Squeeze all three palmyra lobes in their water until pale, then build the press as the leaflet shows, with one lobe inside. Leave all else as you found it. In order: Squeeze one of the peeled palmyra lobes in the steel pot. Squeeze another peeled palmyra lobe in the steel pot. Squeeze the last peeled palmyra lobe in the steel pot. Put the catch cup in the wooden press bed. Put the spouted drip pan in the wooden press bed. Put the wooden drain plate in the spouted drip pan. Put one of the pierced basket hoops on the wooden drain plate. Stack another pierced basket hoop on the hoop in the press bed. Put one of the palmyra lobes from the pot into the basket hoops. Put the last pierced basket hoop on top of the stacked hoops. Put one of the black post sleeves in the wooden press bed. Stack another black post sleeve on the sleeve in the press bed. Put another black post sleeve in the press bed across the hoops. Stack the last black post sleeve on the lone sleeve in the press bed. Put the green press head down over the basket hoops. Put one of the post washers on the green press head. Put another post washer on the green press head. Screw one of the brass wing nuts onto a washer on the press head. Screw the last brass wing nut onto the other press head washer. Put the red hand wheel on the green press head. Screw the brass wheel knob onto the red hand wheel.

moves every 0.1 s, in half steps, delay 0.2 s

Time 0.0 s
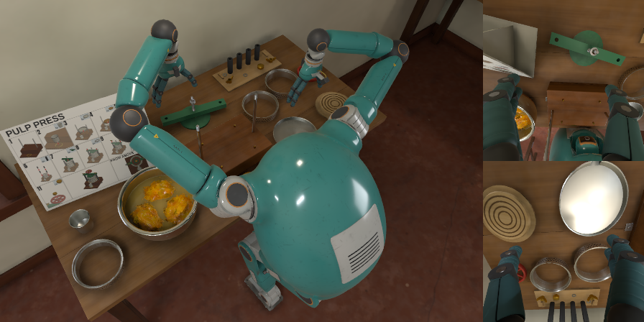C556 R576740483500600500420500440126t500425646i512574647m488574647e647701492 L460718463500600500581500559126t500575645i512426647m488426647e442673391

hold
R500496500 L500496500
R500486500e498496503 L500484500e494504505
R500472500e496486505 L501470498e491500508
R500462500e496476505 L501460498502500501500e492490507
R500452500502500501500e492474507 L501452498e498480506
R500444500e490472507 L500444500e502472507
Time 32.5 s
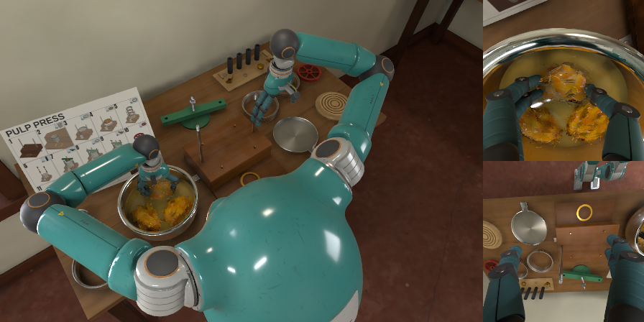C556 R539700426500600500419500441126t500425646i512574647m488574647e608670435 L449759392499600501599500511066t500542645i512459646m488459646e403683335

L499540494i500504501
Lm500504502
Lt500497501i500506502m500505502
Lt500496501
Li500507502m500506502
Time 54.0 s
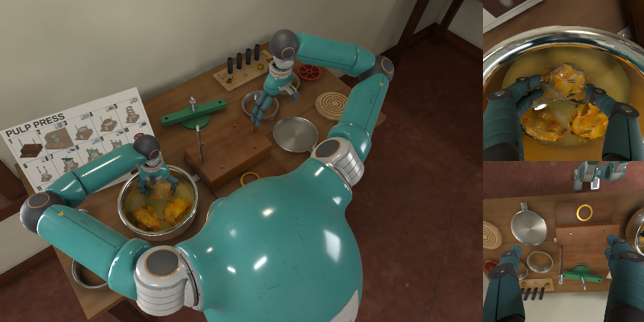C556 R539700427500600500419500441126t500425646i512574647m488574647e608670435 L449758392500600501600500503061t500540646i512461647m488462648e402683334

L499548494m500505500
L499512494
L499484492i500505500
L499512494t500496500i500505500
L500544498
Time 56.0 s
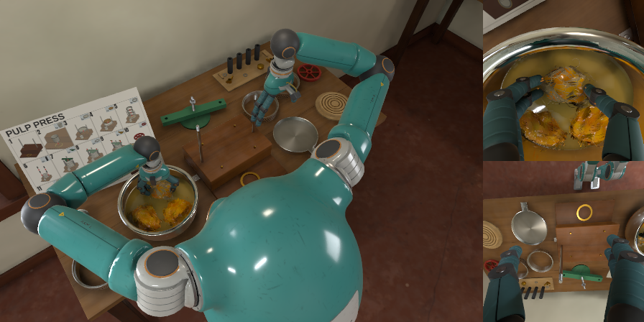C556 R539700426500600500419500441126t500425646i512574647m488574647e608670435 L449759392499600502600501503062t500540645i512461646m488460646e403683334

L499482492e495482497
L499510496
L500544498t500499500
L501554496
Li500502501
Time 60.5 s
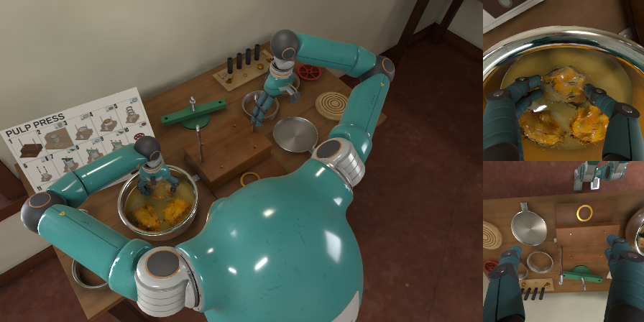C556 R539701427500600499419500441126t500425646i512574647m488574647e608670435 L449758391499600500600501503061t500539646i512461647m488462647e402682334

L501554496
Lt500498500
L499510494m500503501
L499470494
L499454496
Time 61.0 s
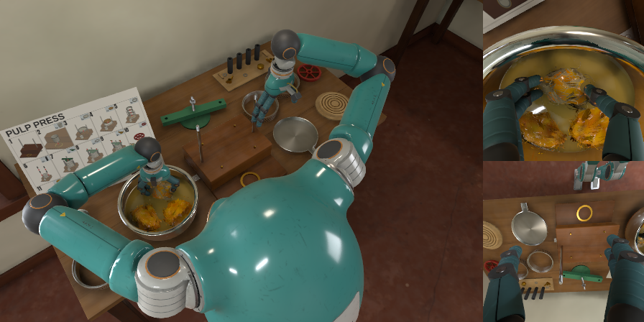C556 R539700426500600500419500441126t500425646i512574647m488574647e608670435 L449758392499600501600501503062t500540645i512460646m488461646e403683334

L502448498t500499500i500502500
L504468497t500502500i500499500m500499500
Li500498499m500498499
hold
Li500498500
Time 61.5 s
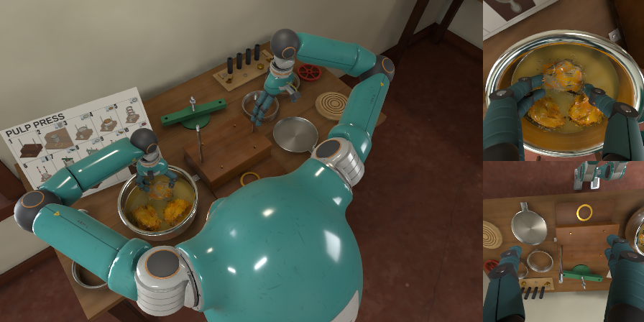C556 R539700426500600500419500441126t500425646i512574647m488574647e608670435 L449750391500600501600500503059t500539645i512463647m488463647e402678333

Li500499500m500499500
hold
hold
hold
hold
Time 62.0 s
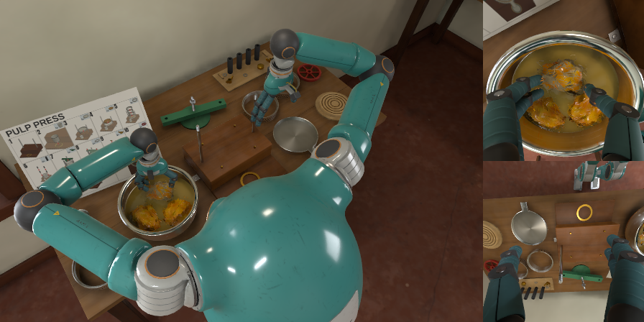C556 R539700427500600500419500441126t500425646i512574647m488574647e608670435 L449750391500600500600500503062t500540645i512461647m488461646e402678333

hold
hold
hold
hold
hold
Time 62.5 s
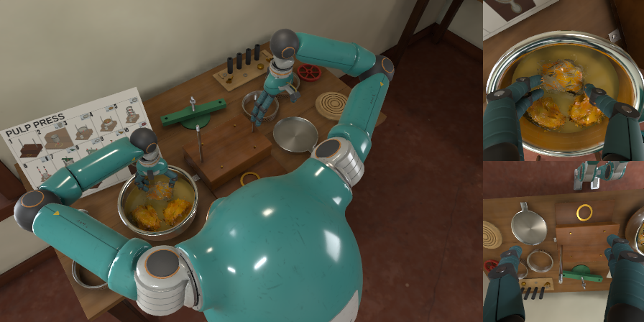C556 R539700427500600500419500441126t500425646i512574647m488574647e608670435 L449750391500600500600500503062t500540645i512461646m488461647e402678333

hold
L500522498
L498542498498500500500
L498550498
L500548498e503520504
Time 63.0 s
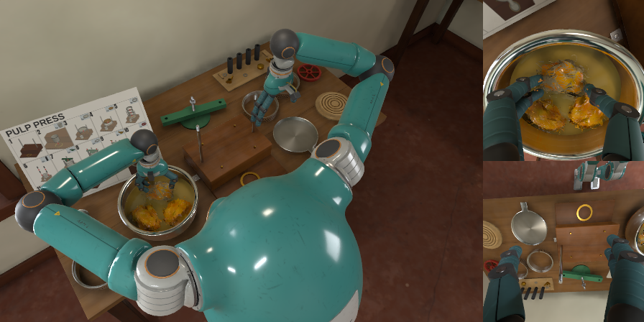C556 R539700427500600500419500441126t500425646i512574647m488574647e608670435 L449754391500600500600500503062t500540645i512461646m488461647e402680334

L502542498
L499544496
L499542494
L499538494
Li500503502
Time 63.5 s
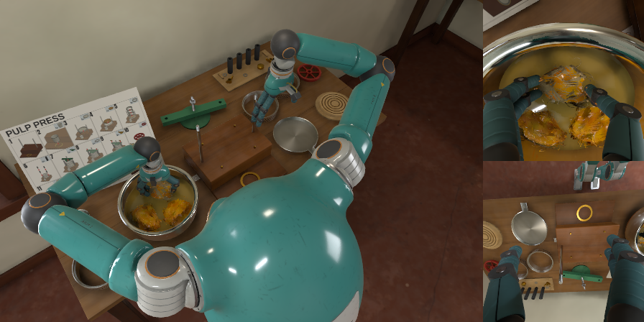C556 R539700426500600500419500441126t500425646i512574647m488574647e608670435 L449759391499600501600501503065t500541645i512459645m488459645e403683334

Lt500498501m500503502
Li500504502m500504502
Lt500498502
L497540494t500497502i500505502m500505502
hold
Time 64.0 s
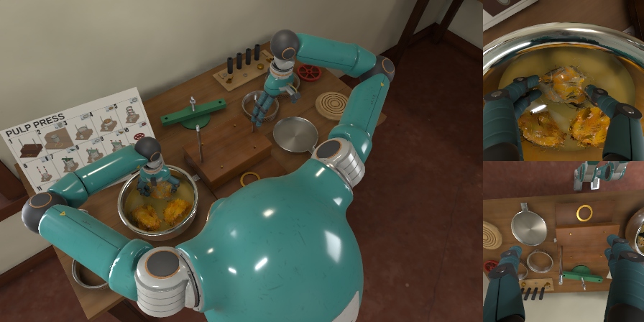C556 R539700426500600500419500441126t500425646i512574647m488574647e608670435 L449760391499600501600501503066t500541645i512459646m488459646e403683335

L499508492i500506502m500506502
L499482492t500496501i500506502
L499508496
L500542498m500505500
L501556496i500504500m500503500
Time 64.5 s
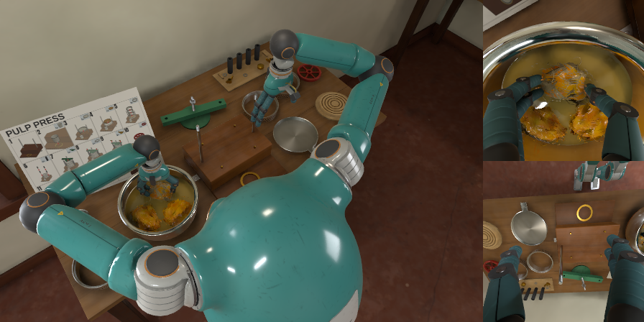C556 R539700427500600500419500441126t500425646i512574647m488574647e608670435 L448758391499600500600501503062t500541646i512461648m488462648e402682334

L501552494t500496500m500503500
L499516494
L499484494i500506501
L499508496t500496500
L499542496i500506500
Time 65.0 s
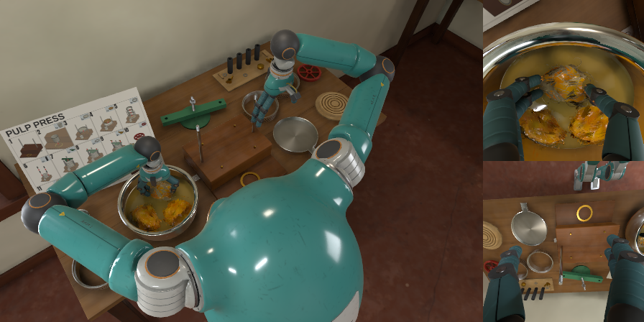C556 R539701427500600499419500441126t500425646i512574647m488574647e608670435 L449758391499600500600501503063t500541646i512461647m488461647e402682334

L501554496m500501500
L501552494
L499516492t500496500i500506500
L499484492e495482495
L499508496
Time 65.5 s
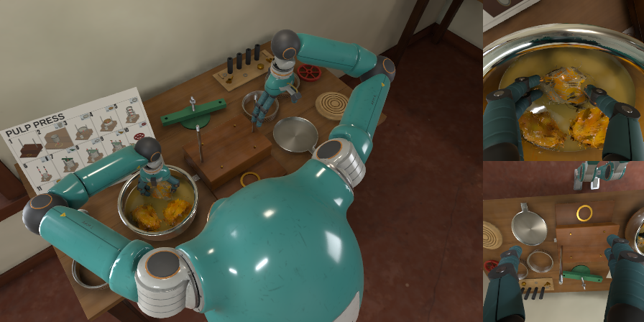C556 R539700426500600500419500441126t500425646i512574647m488574647e608670435 L449759391499600501600501503063t500540645i512460647m488460646e403683334

L500542498
L501554496m500500501
L501552492i500504500m500501501
L499516492
L499484492t500498501
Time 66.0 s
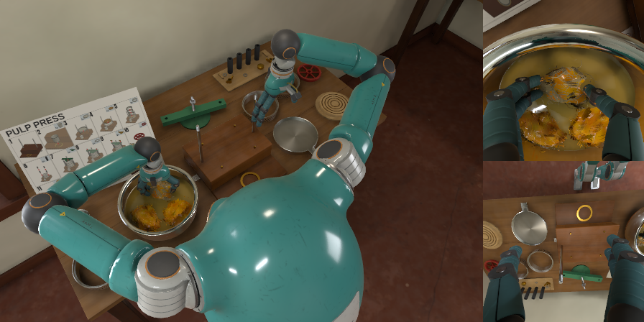C556 R540700426500600500419500441126t500425646i512574647m488574647e608670435 L449760392498600502600502503062t500539645i512460646m488460646e403683335

L499508496
L500542498
L501554496
L499552492m500501500
L499516492t500498501
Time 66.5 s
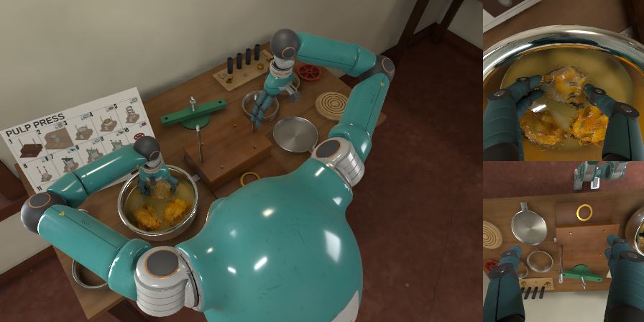C556 R539700426500600500419500441126t500425646i512574647m488574647e608670435 L449759392499600501600501503062t500540645i512461646m488460646e403683334

L499484492
L499508494i500505501m500503501
L500542498t500499500i500504501
L501554496m500501500
L501552492m500501501
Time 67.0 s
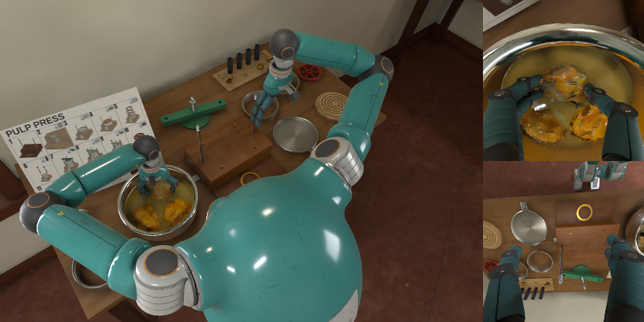C556 R539700426500600500419500441126t500425646i512574647m488574647e608670435 L448759392499600501600501503062t500540646i512462646m488461646e403683334

L499514492i500504501
L499482492
L499508496m500503501
L502542498t500498501e502516502
L501554496m500501500
